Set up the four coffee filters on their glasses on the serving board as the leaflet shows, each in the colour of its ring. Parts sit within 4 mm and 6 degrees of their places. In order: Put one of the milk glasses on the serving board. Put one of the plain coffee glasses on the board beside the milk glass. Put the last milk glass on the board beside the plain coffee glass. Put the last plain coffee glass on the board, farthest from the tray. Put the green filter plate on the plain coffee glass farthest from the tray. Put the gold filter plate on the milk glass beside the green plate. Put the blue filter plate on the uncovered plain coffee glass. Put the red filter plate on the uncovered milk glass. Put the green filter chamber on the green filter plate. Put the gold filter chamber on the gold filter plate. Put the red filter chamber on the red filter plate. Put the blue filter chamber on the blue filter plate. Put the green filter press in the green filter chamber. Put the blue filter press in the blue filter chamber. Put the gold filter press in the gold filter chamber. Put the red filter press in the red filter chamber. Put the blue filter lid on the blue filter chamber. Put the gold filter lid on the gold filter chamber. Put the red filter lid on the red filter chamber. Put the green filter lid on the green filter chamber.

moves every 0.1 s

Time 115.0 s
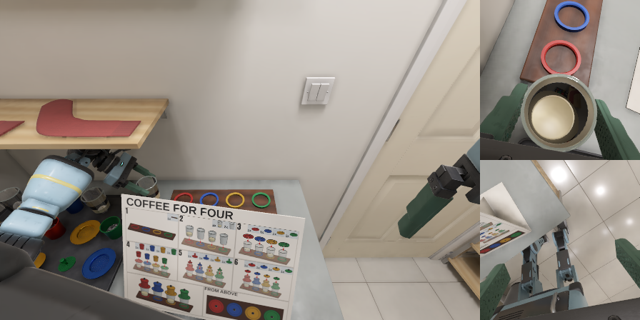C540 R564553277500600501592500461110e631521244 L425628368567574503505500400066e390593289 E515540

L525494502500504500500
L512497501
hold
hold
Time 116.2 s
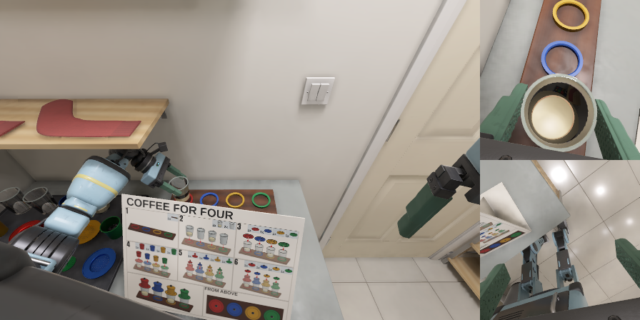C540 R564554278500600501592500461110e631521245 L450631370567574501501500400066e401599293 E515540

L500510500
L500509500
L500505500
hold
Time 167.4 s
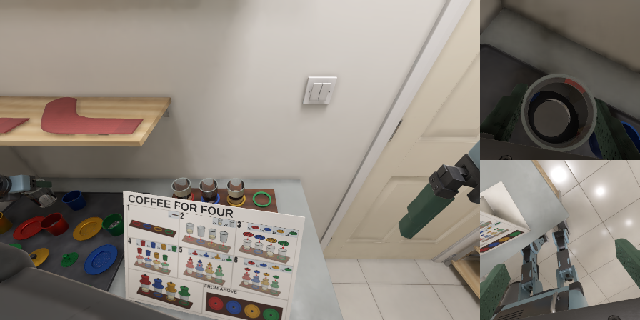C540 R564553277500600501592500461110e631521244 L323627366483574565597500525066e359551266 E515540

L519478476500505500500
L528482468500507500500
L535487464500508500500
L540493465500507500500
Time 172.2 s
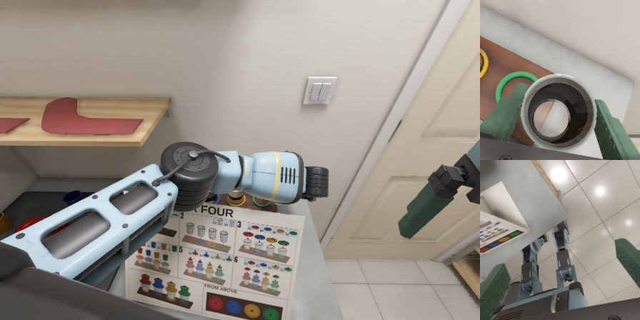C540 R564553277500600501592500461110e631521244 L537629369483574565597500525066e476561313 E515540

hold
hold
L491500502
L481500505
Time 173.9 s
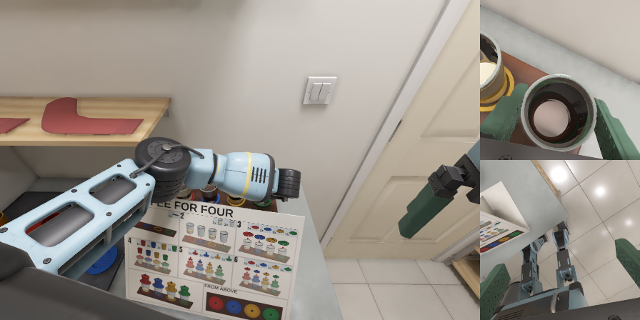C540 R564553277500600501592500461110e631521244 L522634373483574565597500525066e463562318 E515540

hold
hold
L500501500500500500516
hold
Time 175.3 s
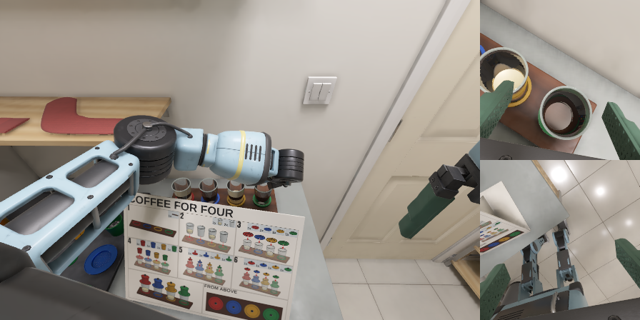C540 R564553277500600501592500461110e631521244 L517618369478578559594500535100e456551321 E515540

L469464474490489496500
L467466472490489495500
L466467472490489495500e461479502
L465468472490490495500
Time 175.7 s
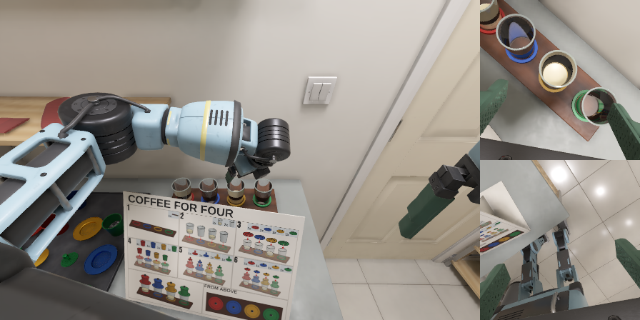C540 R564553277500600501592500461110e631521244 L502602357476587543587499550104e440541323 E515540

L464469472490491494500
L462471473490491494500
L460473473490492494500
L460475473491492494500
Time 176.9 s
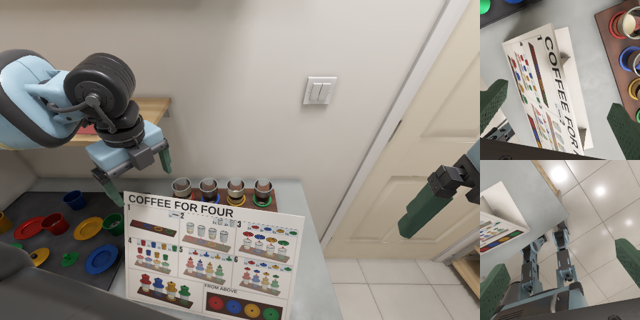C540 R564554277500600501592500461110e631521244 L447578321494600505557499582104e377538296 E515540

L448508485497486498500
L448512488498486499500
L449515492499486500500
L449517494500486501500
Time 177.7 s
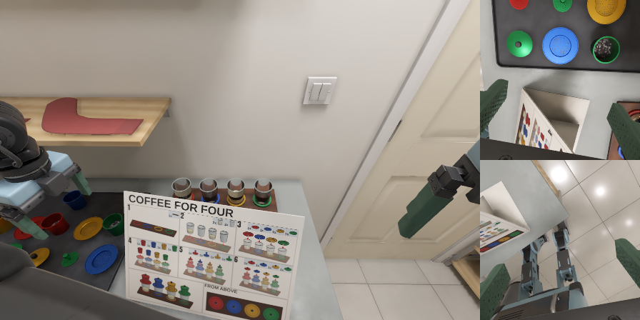C540 R564553277500600501592500461110e631521245 L402594314492600501516500599104e356547255 E515540

L456531502500485504500
L457533503500486504500
L458535503501486505500
L460536503500485506500
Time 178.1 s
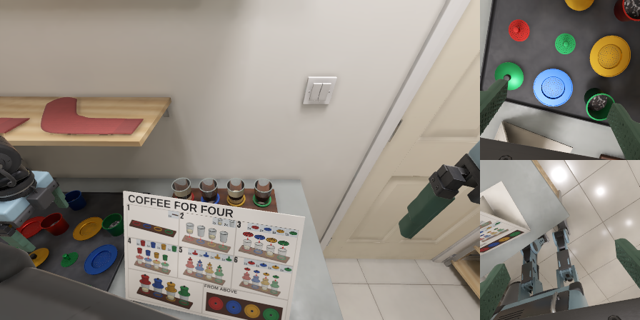C540 R564553277500600501592500461110e631521244 L383608315486599499494500600104e355548247 E515540

L460536504500485506500
L460535505500485505500
L459534504499486504500e501503508
L457532503499485504500e501504510
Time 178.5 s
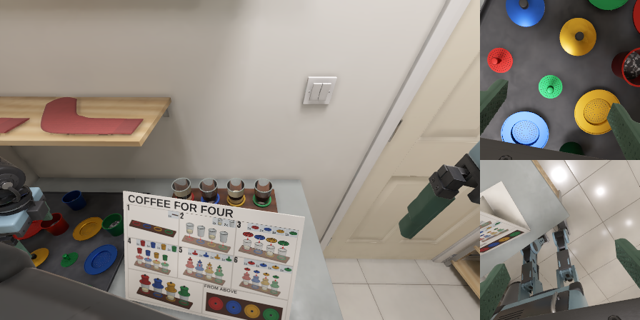C540 R564553277500600501592500461110e631521244 L365624316480598493471501596104e355548248 E515540

L455529503499485504500e502502513
L454525503499485504500e502500516
L453523501499484503500e502503517
L452519501500484502500e504503518
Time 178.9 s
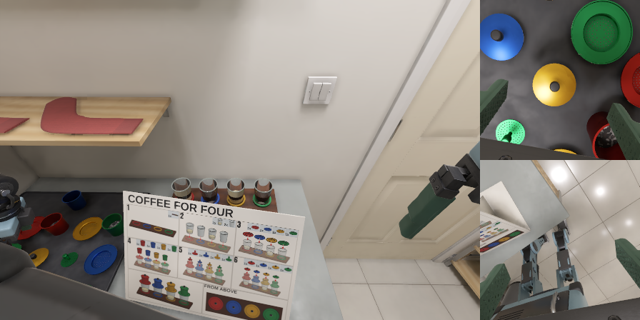C540 R564553277500600501592500461110e631521244 L347635317477596487452501588104e356549255 E515540

L452520498499485502500
L455518497499486501500
L465515496500489501500
L477511496500492501500
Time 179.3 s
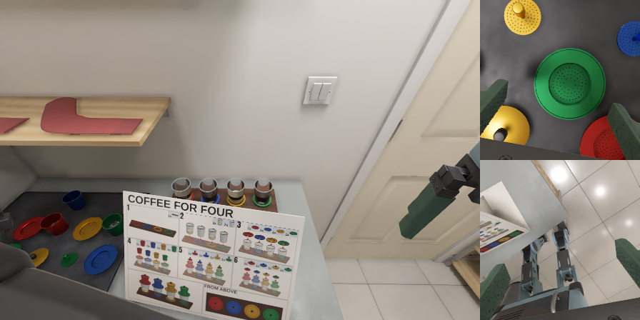C540 R564553277500600501592500461110e631521244 L326643316479596480433501574104e359551264 E515540

L489506498
hold
L500500500
hold
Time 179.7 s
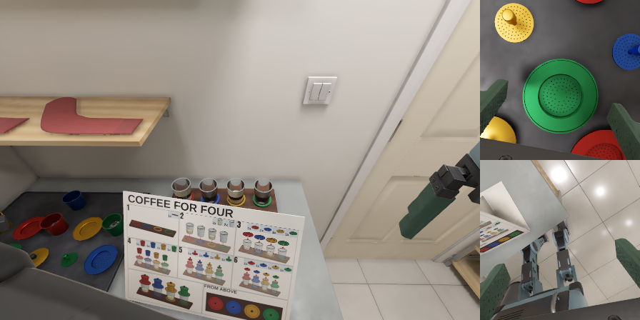C540 R564553277500600501592500461110e630521244 L321645315479596479430500571104e359551266 E515540

L500501500
L499508502
L498515502
L499517501
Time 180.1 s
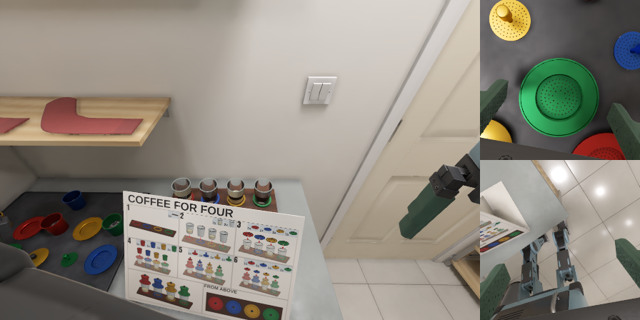C540 R564553277500600501592500461110e631521244 L321649315479596479430500571104e360553269 E515540

L500514501
L500508501
L500502500
hold
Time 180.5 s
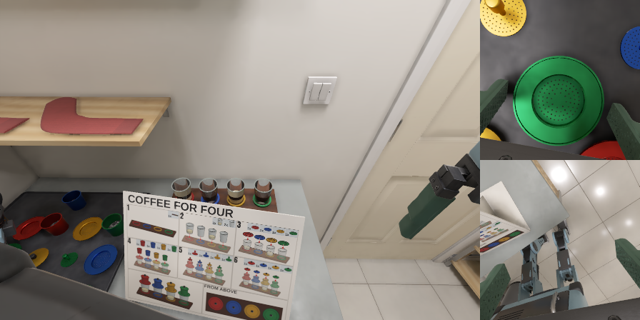C540 R564553277500600501592500461110e631521244 L321653316479596479430500571104e362554272 E515540

L500500500500500500460
L500500500500500500460
L500500500500500500460
L500500500500500500490
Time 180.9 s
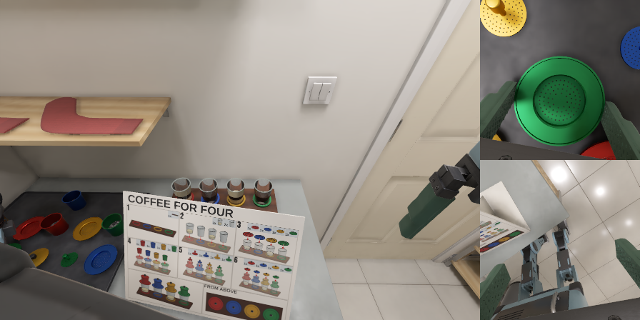C540 R564553277500600501592500461110e631521244 L321653316479596479430500571087e362554272 E515540

L500500500500500500490
L500500500500500500490
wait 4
L500490500
L500480500
L500476499
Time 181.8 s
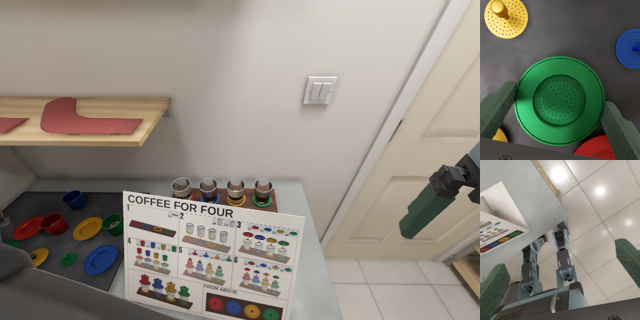C540 R564553277500600501592500461110e631521244 L321648316479596479430500571087e360553269 E515540

L500478499
L500486500
hold
hold
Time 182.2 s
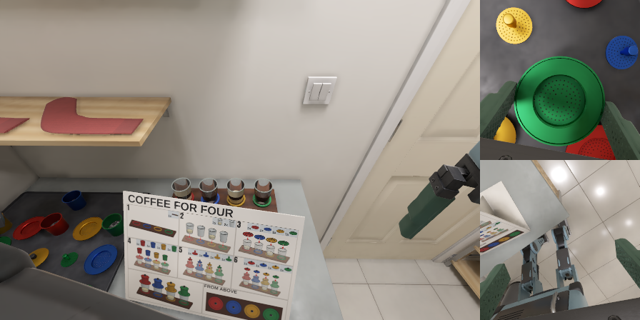C540 R564553277500600501592500461110e631521244 L321642316479596479430500571087e359551265 E515540

hold
hold
B499496500
B497489500
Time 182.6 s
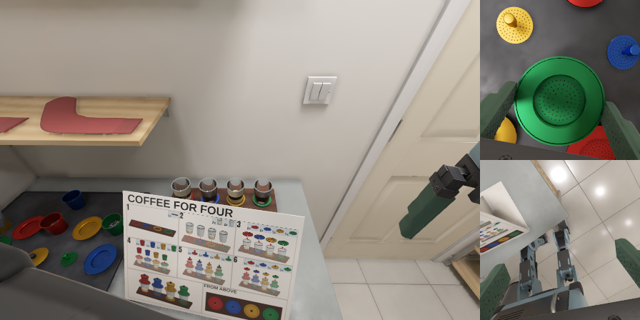C540 R564553277500600501592500461110e631521244 L321643316479596479430501571087e359551265 E515540

B495482499
B493476499
B492472499
B491469499
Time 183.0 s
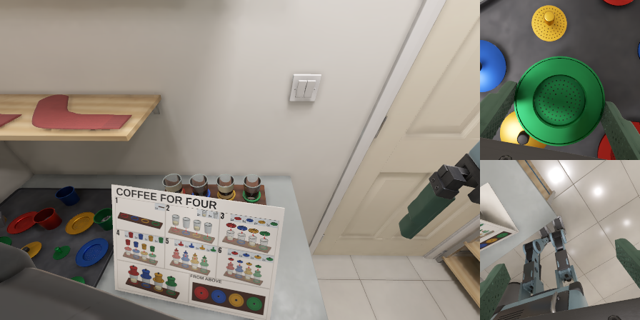C540 R564553277500600501592500461110e629521245 L321642316479596479430500571087e357551266 E515540

B491468499
B491469499
B492471499
B493475499
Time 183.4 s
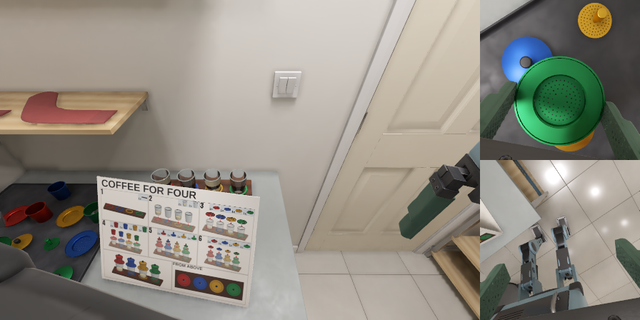C540 R564553277500600501592500461110e629521245 L321642316479596479430500571087e357551266 E515540

B495481499
B496488499
hold
hold
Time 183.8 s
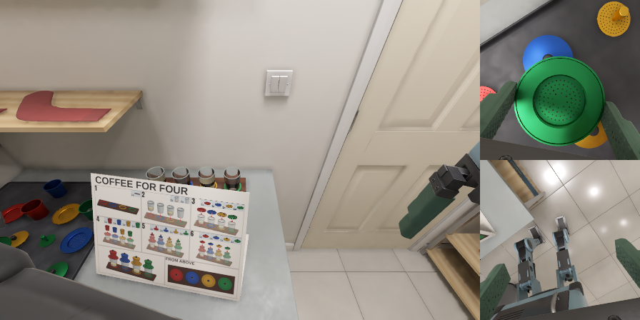C540 R564553277500600501592500461110e630521245 L321642316479596479430500571087e358551266 E515540

hold
hold
hold
hold
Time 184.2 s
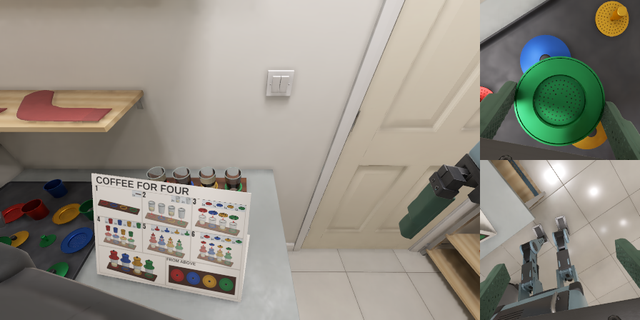C540 R564553277500600501592500461110e630521244 L321642316479596479430500571087e359551265 E515540

hold
hold
hold
hold
L506494503500504500500
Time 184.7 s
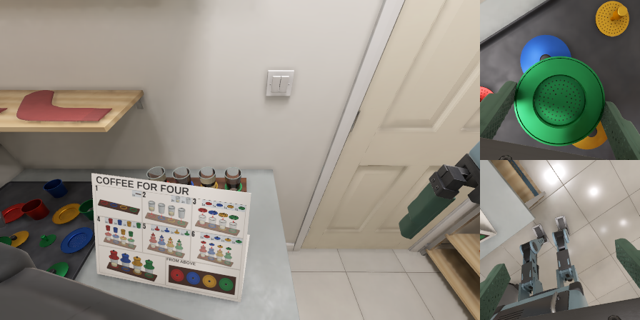C540 R564553277500600501592500461110e631521244 L321642316479596479430500571087e359551265 E515540

L512488507500508500500
L520481511500512500500
L526475514500515500500
L529471515500517500500
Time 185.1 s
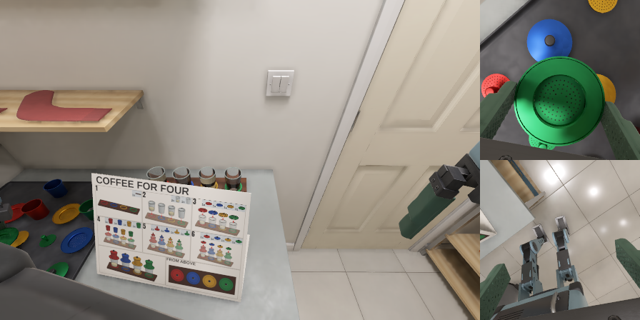C540 R564553277500600501592500461110e631521244 L329634320476596483443500582087e357549260 E515540

L531471514500518500500
L532471512500518500500
L532471510499517500500
L533471509499517500500
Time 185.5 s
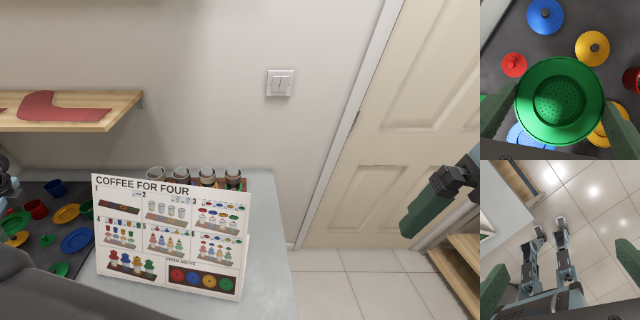C540 R564553277500600501592500461110e631521244 L342622325472596490465500594087e356547256 E515540

L534471507500518500500
L534471506500518500500
L534470505500517500500
L535470505500518499500
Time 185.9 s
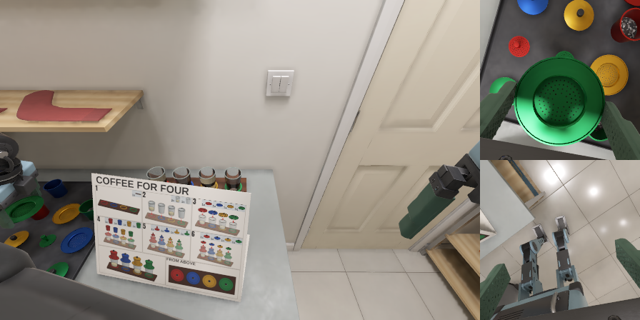C540 R564553277500600501592500461110e631521244 L359607329470595499495500600087e356547255 E515540

L535470505499518499500
L535471504499518500500e500503507
L535471504500518500500
L535471504500517500500
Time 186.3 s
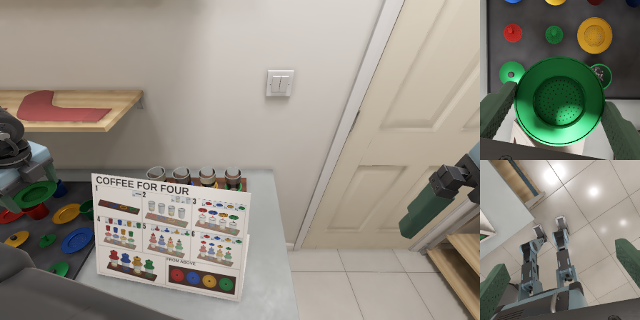C540 R564553277500600501592500461110e631521244 L374594331471595507523500597087e357547257 E515540

L536474504499517500500
L539477506500518500500
L542480508500518500500
L546486510500517499500
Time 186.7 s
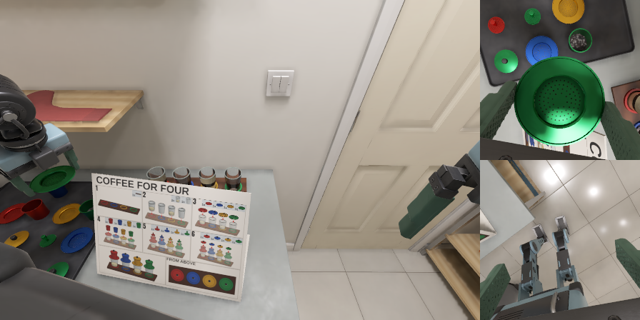C540 R564553277500600501592500461110e631521244 L392583333474595515549500587087e359545265 E515540

L549491513500516499500
L550496517500514500500
L549499521500512500500
L547500525500510500500e524494540
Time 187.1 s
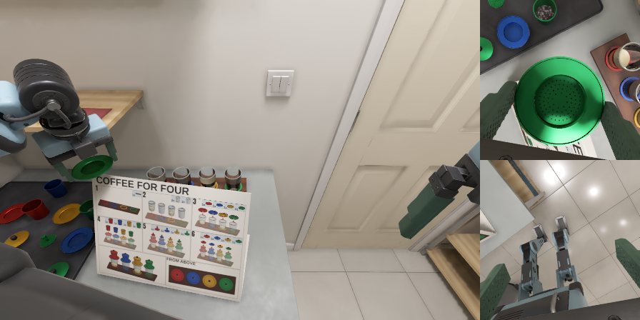C540 R564553277500600501592500461110e631521244 L411581339477595519565500576087e366544282 E515540

L545501528500509500500e529493540
L544505528500508500500e529495536
L544510526500507499500e532499534
L543517524500506500500e531504531
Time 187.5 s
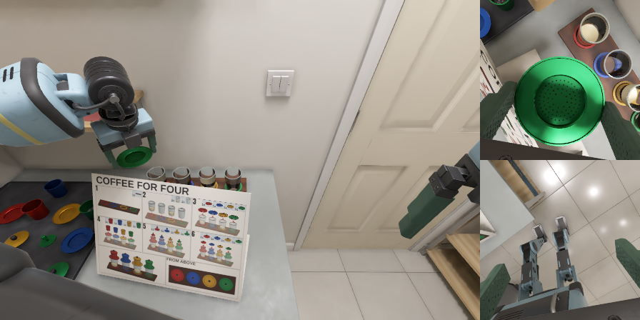C540 R564553277500600501592500461110e630521244 L434583352480596521575501566087e380542299 E515540

L542521523501505500500e532505528
L541525521501504500500
L540526519501504499500
L539530517500504499500
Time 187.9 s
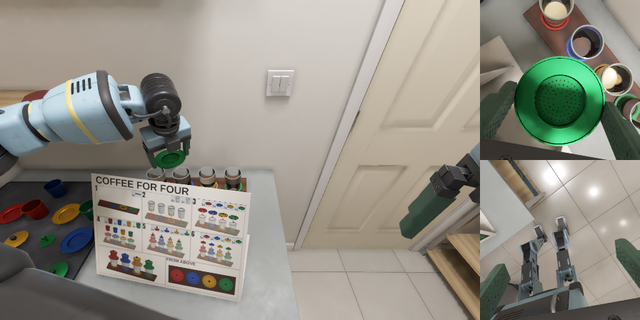C540 R564553277500600501592500461110e630521244 L450592361482596523579501561087e394545311 E515540

L538531517500504500500
L539531517501503500500
L539531516501503500500
L539532515500503500500
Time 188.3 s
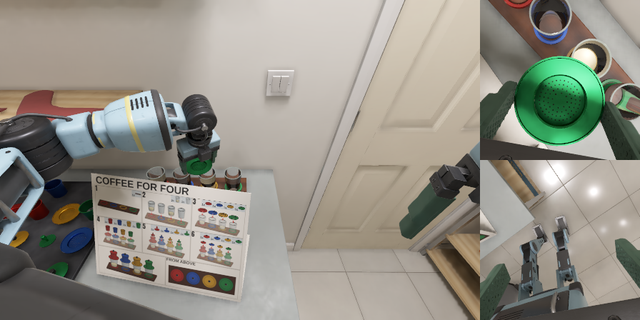C540 R564553277500600501592500461110e630521244 L470607369483596524583501556087e411551318 E515540

L538532514500503500500
L537531514501503500500
L534528513501503499500
L527522510501503499500
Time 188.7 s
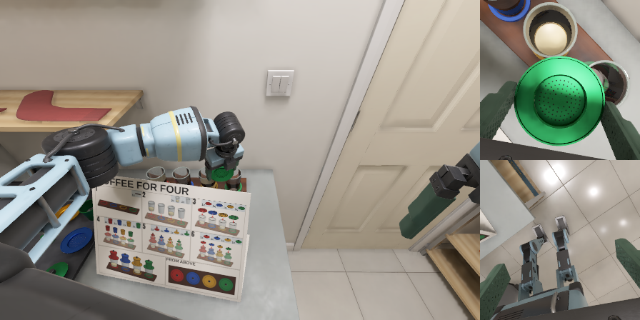C540 R564553277500600501592500461110e630521244 L486621375484596524585501552087e429558322 E515540

L519516507
L509509504
L502503501
hold
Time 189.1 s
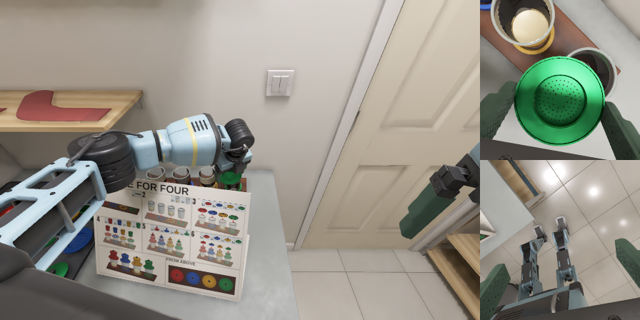C540 R564553277500600501592500461110e630521244 L492625377485596525586500551087e435560322 E515540

hold
L502501511
L505502521
L506504522
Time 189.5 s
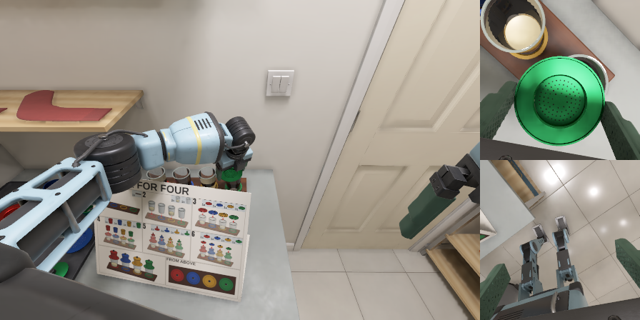C540 R564553277500600501592500461110e631521244 L493626381485596525586500551087e439561322 E515540

L505505518500500500500
L503507511
L501509504
L500510501
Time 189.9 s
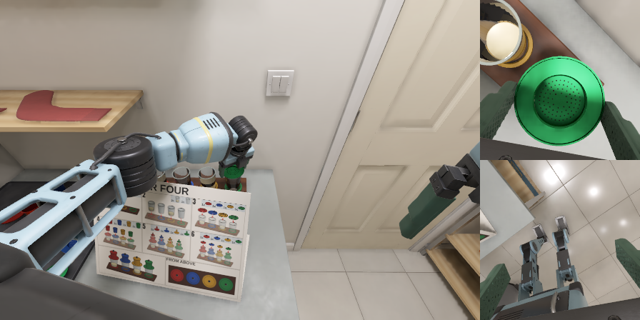C540 R564553277500600501592500461110e630521244 L494628386485596525586500551087e446562321 E515540

L500509500
L500506500
hold
hold
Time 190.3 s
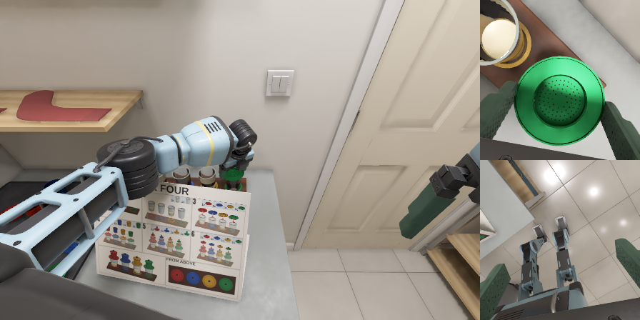C540 R564553277500600501592500461110e631521244 L494631387485596525586500551087e447563321 E515540

L500501500500500500512
hold
hold
hold
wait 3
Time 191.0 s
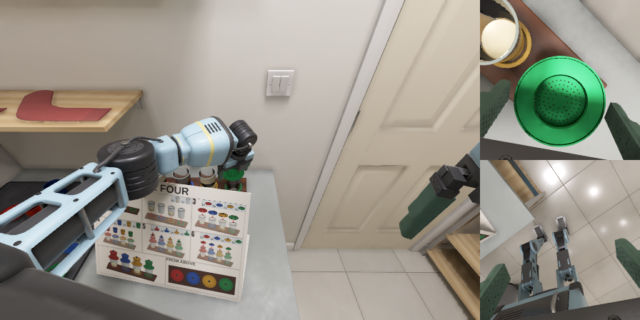C540 R564553277500600501592500461110e631521244 L494632386485596525586500551099e447564321 E515540

L500499500
hold
hold
hold
L499491500
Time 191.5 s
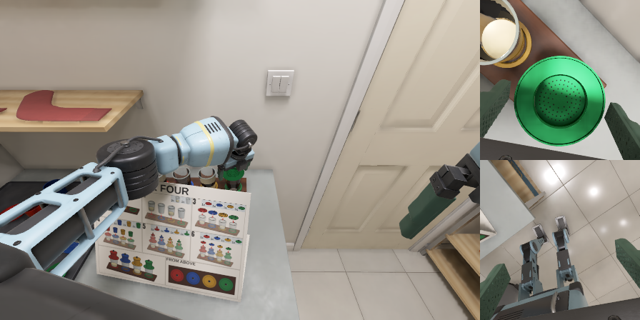C540 R564553277500600501592500461110e631521244 L494631386485596525586500551099e447563321 E515540

L497481498500499500505
L487472493499498499500
L476469488497497499500
L468467485497496498500e457480501
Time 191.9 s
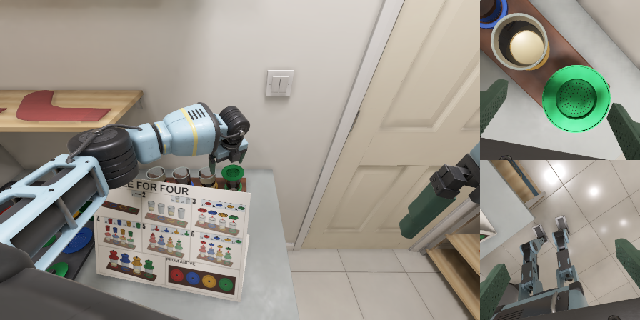C540 R564553277500600501592500461110e631521244 L487619383486596523584500554104e437558322 E515540

L464468481497496498500
L462469479497496499500
L462471479497497499500
L462471478498497499500
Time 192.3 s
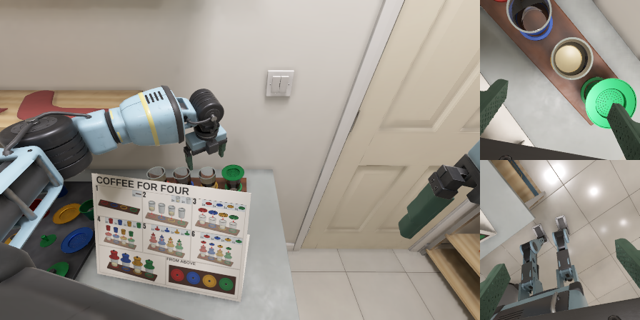C540 R564553277500600501592500461110e631521244 L470605374487597519581500558104e416551320 E515540

L462472477
L462473477499498500500
L462472477499498500500
L461474476
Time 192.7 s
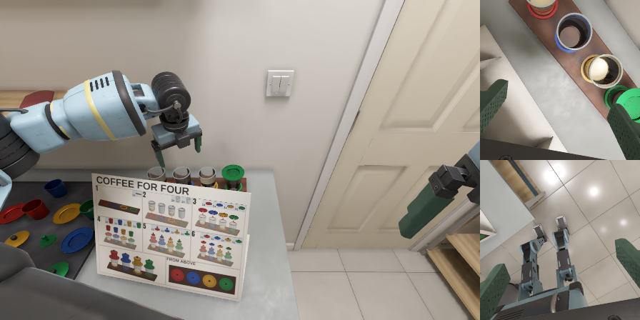C540 R564553277500600501592500461110e631521244 L454593364487597519580499560104e398546313 E515540

L460476475
L459478475500499501500
L457480476
L456485476500499501500
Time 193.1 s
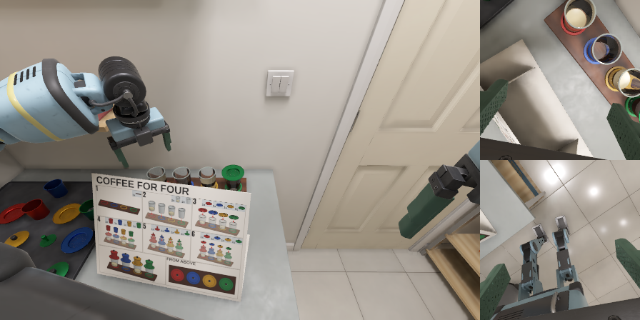C540 R564553277500600501592500461110e631521244 L435583353486597519579500561104e382543301 E515540

L455489475500499501500
L454493475501499501500
L454496475501498502500
L453498477501497502500
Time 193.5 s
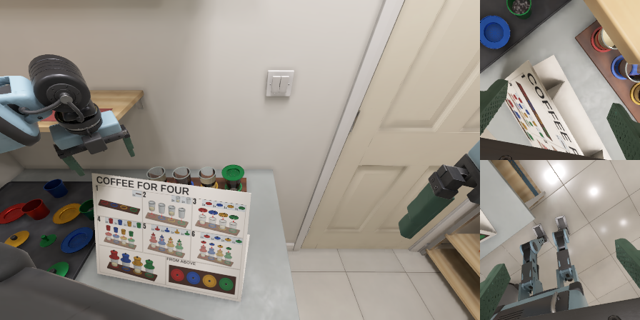C540 R564553277500600501592500461110e631521244 L415581342483596521578500563104e368544284 E515540

L451500481501496502500
L450504487501495501500
L449507492501494501500
L450514497501494501500
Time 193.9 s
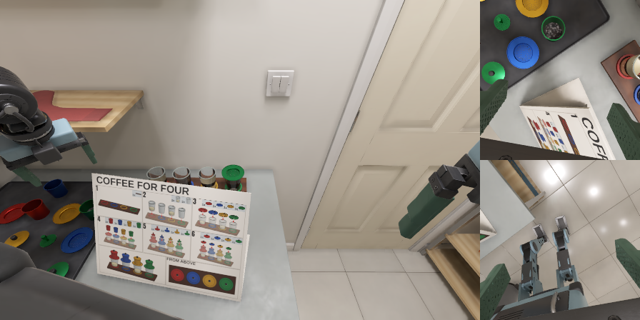C540 R564553277500600501592500461110e631521244 L393583337480596521572500569104e359545266 E515540

L454522498501494501500
L458529499500495501500e493505477
L463535499500496501500e496506483
L466538501500497500500
